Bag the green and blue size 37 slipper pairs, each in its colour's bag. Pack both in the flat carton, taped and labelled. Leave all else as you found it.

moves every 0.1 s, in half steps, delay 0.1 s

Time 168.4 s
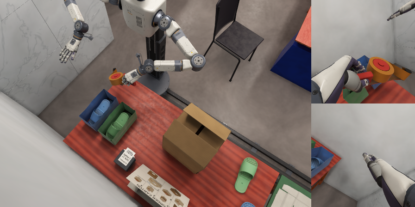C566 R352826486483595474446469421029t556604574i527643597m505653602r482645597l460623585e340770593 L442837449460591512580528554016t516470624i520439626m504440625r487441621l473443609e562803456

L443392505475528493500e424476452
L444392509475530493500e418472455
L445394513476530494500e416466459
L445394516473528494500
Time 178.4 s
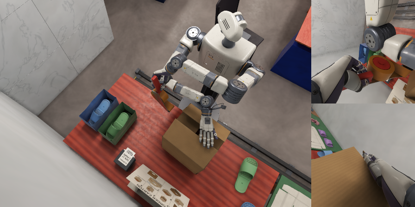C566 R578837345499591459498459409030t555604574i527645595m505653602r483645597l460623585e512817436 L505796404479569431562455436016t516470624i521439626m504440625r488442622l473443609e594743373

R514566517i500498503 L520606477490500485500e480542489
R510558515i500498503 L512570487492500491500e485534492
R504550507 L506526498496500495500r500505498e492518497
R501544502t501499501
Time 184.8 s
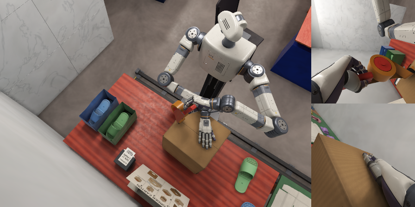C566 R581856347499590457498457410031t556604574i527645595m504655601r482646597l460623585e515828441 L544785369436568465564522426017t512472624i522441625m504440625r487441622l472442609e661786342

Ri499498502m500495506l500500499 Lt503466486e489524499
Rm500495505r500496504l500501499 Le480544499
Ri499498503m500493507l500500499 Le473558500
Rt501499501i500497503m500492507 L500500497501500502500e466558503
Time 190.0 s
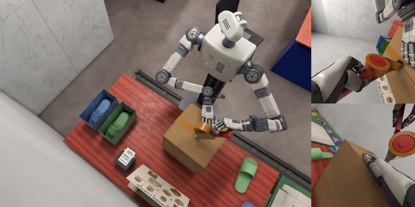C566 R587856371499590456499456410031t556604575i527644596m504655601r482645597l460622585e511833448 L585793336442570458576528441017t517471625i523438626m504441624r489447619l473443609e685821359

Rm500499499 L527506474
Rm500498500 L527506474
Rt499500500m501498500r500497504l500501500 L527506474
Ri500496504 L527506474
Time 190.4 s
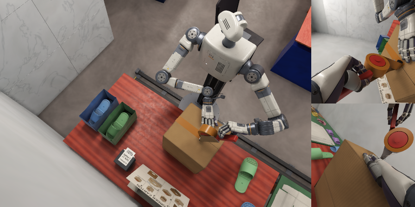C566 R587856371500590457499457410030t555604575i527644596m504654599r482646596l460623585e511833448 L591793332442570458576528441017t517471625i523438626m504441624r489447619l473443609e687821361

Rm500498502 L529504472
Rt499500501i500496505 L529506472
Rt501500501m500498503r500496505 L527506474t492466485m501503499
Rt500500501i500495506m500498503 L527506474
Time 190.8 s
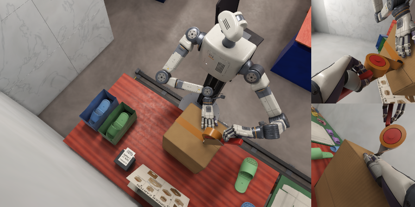C566 R587856371499590457499457410030t555604574i527644596m504654599r482646596l460623585e511833448 L597793327442570458576528441017t517471625i523438626m504441624r489447619l473443609e689822362

Rm500498504r500495505 L527506474500500497500i498520492
Rr500494507 L527506474i498521491
Rt498500501m500498504r500494506 L526506472
Rt499500501m500496505r500496504 L526506472
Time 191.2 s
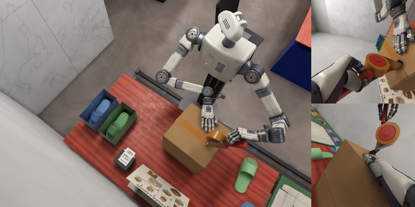C566 R587856371499590456499456410030t555604574i527644596m505654600r482645598l460623585e511833448 L602793323441570459575529441017t517471625i523438625m505441624r488446619l473443609e690822363

Rt501499501i500495506m500497504r500492507 L529506472
Rt501499500m500497504r500497503 L533506468501500502500
Rt502499500m500497504r500497502 L541502459508500509500
Rt500500499i500496504m500498503r500497501 L547500454513500515500
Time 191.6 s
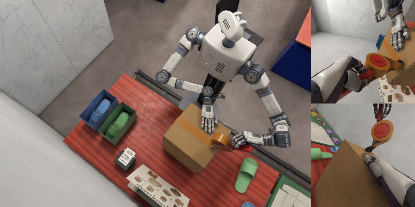C566 R587856371499590456499456410030t555604575i527643598m505653602r483644599l460623585e511833448 L609793317439569461574533442017t516471625i523438625m505441624r488445620l473443609e690823364

L550496451516498518500
Rt499501500i500496503r500497501 L551496452517498520500
Rt501500500i500495505m500498502r500496502 L551494452517500522500t498467486i497516494m500506498r501509496l501503499
Rr500499500 L550506457520500525500t502466486i497513495m500505498
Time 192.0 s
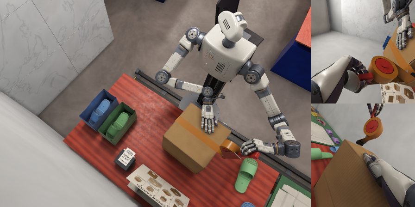C566 R587856371499590456499456410030t556604574i527644596m505654601r482644596l460623585e511833448 L619793309430564468569549447016t509472624i524442624m505440625r488440622l472439610e689825364

Rt500500501r499500500 L550528459522500528500
Rm500496504r499501499 L547552462523500530500t503466486i497514494
Rr500496505 L547560462525500531500t503466486l501504499
Rt501499500m500496505 L544564462526498530500
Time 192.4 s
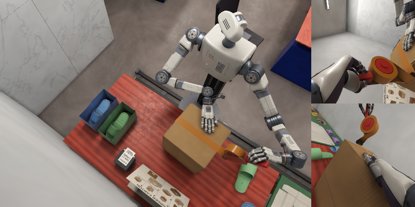C566 R587856371500590456499456410030t556604574i527644596m504654600r482645595l460623585e511833448 L628800301418553477557569456016t510472624i522441625m505440625r488440621l472440609e685832366

Rt500500501r500496506 L544562462526500530500t504466487i499515494e484522509
Ri500494506m500496505r500499502 L542564463525500531500e484516503
Rr500498503 L544564465525500531500t506466486
Ri500494506r500496504 L533552471520500525500
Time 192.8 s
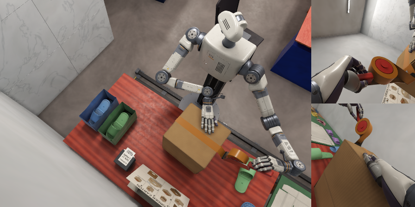C566 R587856371499590456499456410030t556604574i527644596m504654601r482645597l460623585e511833448 L637813295409538485540586469016t511472624i522442625m505440625r488440621l472439609e681836367

Ri500494507m499496505 L515526484512500514500t506465486
Ri500493507r501496505 L503506495
R498514501i500494507m500496504r501497504
Rr501497505 L500498500t507466487
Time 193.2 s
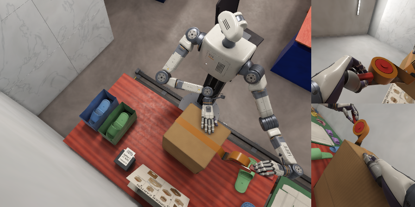C566 R587856371499590456499456410030t556604574i527643597m504654602r482645597l460623585e511833448 L639816293407533487536589473016t512472624i522441625m505440625r488440621l473440609e680835366

Rr501496505 L496500501501500502500
Rm500495505 L485500510505504509500
Rr501494506 L472502519507508515500
Rr500495505 L466502525507508515500t507465486m499505498
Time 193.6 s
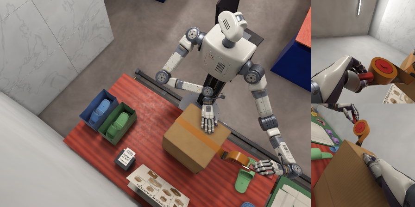C566 R587856371499590456499456410030t556604575i527643597m504653602r482645598l460623585e511833448 L636816295405530490531591474017t513472624i523441625m505440625r488441621l473441609e678838367

Rr500497503 L469500522505506512500
Rr500497504 L473500521
L479498518
Ri500494506r500497503 L485498513t509465486r500509495
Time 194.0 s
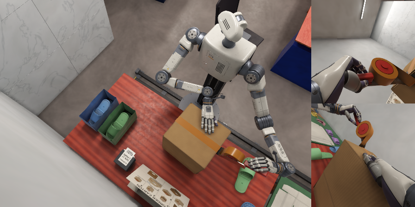C566 R587856371499590456499456410030t555604575i527643597m504653602r482645598l460623585e511833448 L631816299404526492527593474017t511473624i522442625m504441625r488441621l473439609e675843371

L491500505i498513494
Rr501497503 L494510502t511463485i498512495m500503498l500505499
Ri501495505 L493518501t512463485
Rr501498502 L494524502r501509496
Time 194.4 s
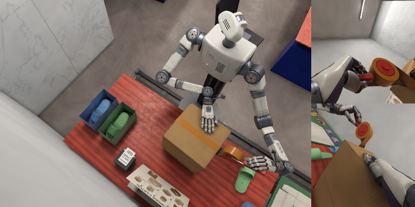C566 R587856371499590456499456410029t555604575i527643598m504653602r482644599l460623585e511833448 L630817300404527492528592474017t511474624i521443625m504441625r487441621l473439609e675843371

L493524501t513463485l500505499
Rr501498501 L494524502
Ri500496505r501498501 L491524502l499505499
Rr501499500 L493526504t513462485
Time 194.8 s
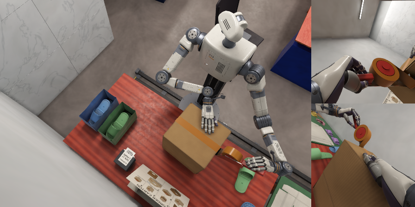C566 R587856371499590456499456410029t555604575i527643597m504653602r482644599l460623585e511833448 L630822300404527492528592474017t511474624i521443624m504441624r488441621l472439609e674844372

Ri500496504r500500499 L493524504t514462485
Rt500500499i501495505r500500497 Li499511495
Ri501495504r500501496 L494506500504500505500m501502499l499506499
Ri501496504m500496505r500501496 L499500493498500494500t515462484
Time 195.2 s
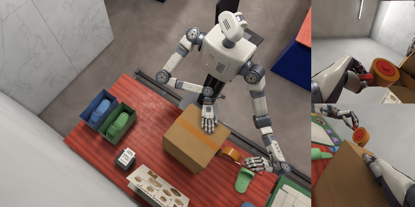C566 R587856371499590456499456410029t555604574i527644597m504654601r482645596l460623585e511833448 L630825300404527492528592473017t512474625i521444624m504441624r488441621l472439610e674845372

Rt502500500r500502495 L504498486488500484500e520472483
Rt503499501i500495506r500501500 L507492483480500477500m500503499
R498510501t502499501i500495506r500501501l500501499 L511486485479500476500t509466486i499518493m500504499l500501500
R500492500t499500501r500501501 L514466485479500476500t503470488i498523491m500506498
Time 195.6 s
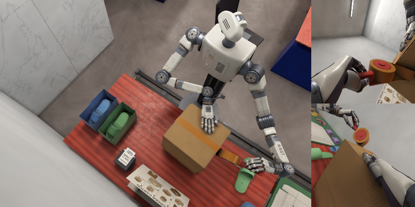C566 R587856371499590456499456410031t557604574i527644596m505655601r482647594l460624585e511833448 L631824298409540488542583463016t522468623i522436626m504440625r488444619l472444609e678839369

R499474498t499500501i500494506r500498504l500499500 L517442486480500475500t500472489i498525490l501499500
R499458498l500499501 L515416487482500479500l501501499
R500450500t501500500i500498502l500499501e497472479 L512398492484500482500t500471488l501500500
R500446503i500504497m500503497e497470479 L503392503487500485500
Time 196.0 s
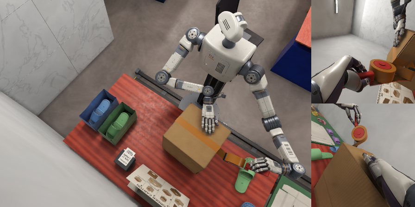C566 R587850371499591459499459409025t557604574i527638602m504649606r482645597l460623585e511830446 L634811294417553482554569452016t521470624i522437626m504441625r488444619l473444608e683829363

R500450503i500505495m500504496e497474481 L492390509488500486500t500469488i498522491
R500468503m500503496 L482394516491500489500
Rt498501500i500503497m500501498 L477394520492498491500
R500498500i500502497 L474396522492498491500e510448481
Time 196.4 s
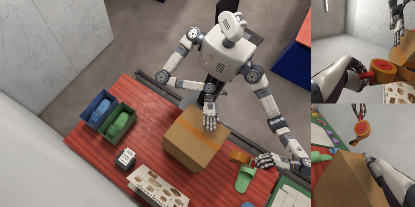C566 R587843371499591459499459409028t557604574i527642599m504652605r482645597l460623585e510826443 L632790297423559478561560448016t519471624i524438626m504441625r488443620l473443609e685819358

Ri500503497m500499500 L477404523491500492500t500468487
Rt501500500i500500499m500499500 L486434515
Ri500499500m500499500
Rt499500500i500499501m500505494 L500496500501500502500
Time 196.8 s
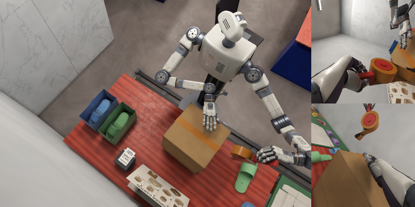C566 R587843371499591459499459409027t557604574i527643597m504647609r482645597l460623585e511826443 L629777300425562475563554445016t519471624i524439626m504441625r488443620l473443609e686811355

Lt499468487l501501499
Rt499500500
B500498500
B500493500
